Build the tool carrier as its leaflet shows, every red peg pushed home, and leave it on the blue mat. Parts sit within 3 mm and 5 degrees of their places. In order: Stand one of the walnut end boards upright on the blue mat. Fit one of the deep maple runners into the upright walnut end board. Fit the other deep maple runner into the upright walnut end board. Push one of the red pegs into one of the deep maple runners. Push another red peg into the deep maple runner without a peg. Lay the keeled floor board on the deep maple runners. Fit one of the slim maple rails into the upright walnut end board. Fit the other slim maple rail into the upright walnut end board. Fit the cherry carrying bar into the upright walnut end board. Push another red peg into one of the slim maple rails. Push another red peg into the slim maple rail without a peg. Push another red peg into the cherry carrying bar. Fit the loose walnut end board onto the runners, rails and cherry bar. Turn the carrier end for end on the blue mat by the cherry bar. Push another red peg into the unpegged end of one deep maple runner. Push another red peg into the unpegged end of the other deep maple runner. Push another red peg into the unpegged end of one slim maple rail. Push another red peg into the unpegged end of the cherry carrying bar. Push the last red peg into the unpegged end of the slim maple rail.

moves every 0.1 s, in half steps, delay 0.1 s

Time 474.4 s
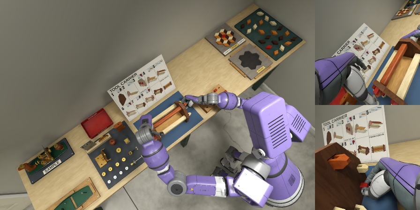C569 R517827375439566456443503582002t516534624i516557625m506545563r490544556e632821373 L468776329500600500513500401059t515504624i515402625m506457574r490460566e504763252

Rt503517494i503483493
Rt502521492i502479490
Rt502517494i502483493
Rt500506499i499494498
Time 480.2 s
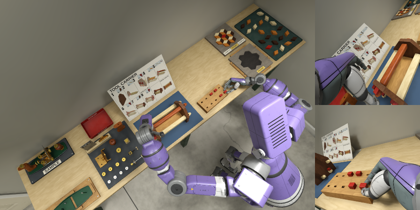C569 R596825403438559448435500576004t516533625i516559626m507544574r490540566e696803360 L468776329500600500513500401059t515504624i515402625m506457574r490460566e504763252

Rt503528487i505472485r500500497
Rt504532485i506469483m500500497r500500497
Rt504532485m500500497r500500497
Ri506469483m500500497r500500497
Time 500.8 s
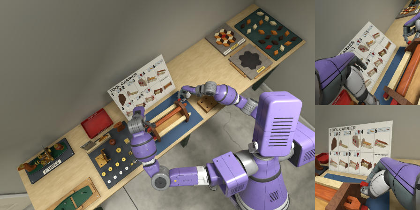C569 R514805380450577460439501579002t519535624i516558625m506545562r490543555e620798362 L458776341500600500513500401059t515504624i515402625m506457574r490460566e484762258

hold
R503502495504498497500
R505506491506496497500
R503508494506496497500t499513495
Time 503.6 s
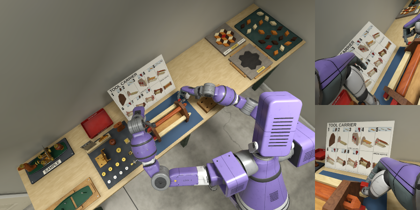C569 R514807381454582466439500579003t516534624i516558625m507545563r490543555e619797362 L458776341500600500513500401059t515504624i515402625m506457574r490460566e484762258

hold
Rt501514495
R498498500
hold
hold
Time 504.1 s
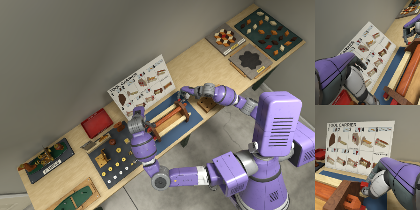C569 R513807381454582466439500579002t516535624i516558625m507545563r490543555e618797362 L458776341500600500513500401059t515504624i515402625m506457574r490460566e484762258

hold
R500506498504502497500
R497510496505504493500
R495512497507504491500e497488505
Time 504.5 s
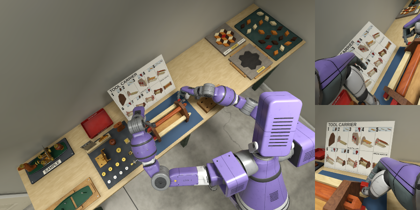C569 R513807381455583467440499580002t516535624i516558625m507545563r490543555e618797362 L458776341500600500513500401059t515504624i515402625m506457574r490460566e484762258

R495512497507502493500e499484510
R498512498505502495500e503486510
R498514498e503492506
R498514500500500498500
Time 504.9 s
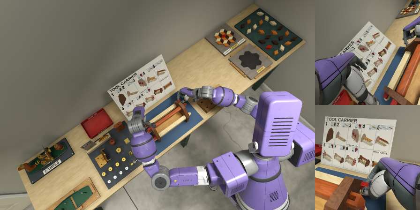C569 R513810380458586471441499581002t516534624i516558625m507545563r490543555e618795363 L458776341500600500513500401059t515504624i515402625m506457574r490460566e484762258

R500514500500500498500t502516495i503485494
R500508500t502514496i502487495
hold
Rt502516494i502485494
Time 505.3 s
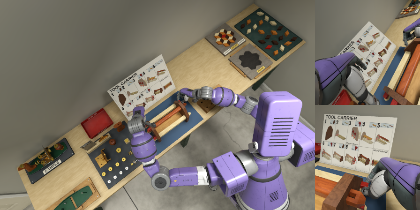C569 R513811380459587471442499581003t516534624i516558625m507546563r490543555e618794363 L458776341500600500513500401059t515504624i515402625m506457574r490460566e484762258

Rt502514495i502487495
Rt501511497i501490497
Rt500504499i500497499
Rt500499500i500501500
Rt500499500i500501500
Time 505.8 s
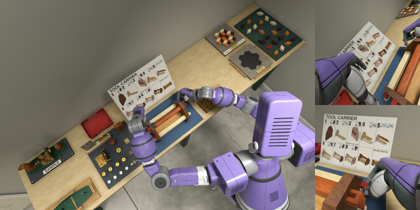C569 R513811380459587471441499581004t516533624i516558625m507546563r490543555e618794363 L458776341500600500513500401059t515504624i515402625m506457574r490460566e484762258

Rt500498500i500502500
Rt500498500i500502500
Rt500494500i499506500m500499502r500499502
Ri499506500m500498506r500499505
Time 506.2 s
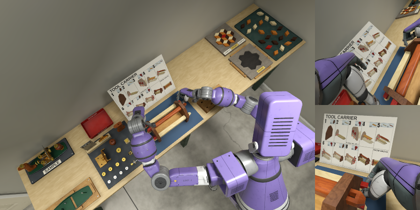C569 R513812380459587471442499581008t516531624i516561625m507546563r490543555e618794363 L458776341500600500513500401059t515504624i515402625m506457574r490460566e484762258

Rt499496500m500499504r500498508
Rt499499500i500502500m500499507r500498506
R500496500i500501500r500499505
R509484507m500500505
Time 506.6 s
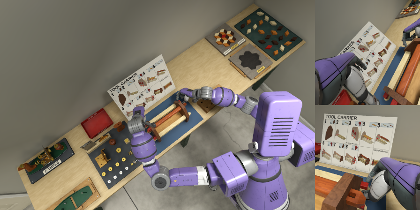C569 R513812380459587471442499581014t515526624i515567625m507543570r490540563e618794363 L458776341500600500513500401059t515504624i515402625m506457574r490460566e484762258

R522468513r500500502
R546462524502500498500m500500502
R569464531503498495500r500500501
R596480533505498493500
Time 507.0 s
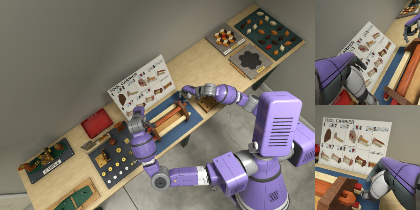C569 R519806384460587472442499581014t515526624i515567625m507543574r490540566e621793365 L458776341500600500513500401059t515504624i515402625m506457574r490460566e484762258

R611502525507496489500
R620514519508496487500e602510520
R622516517508496487500e603504516
R622516517508496487500
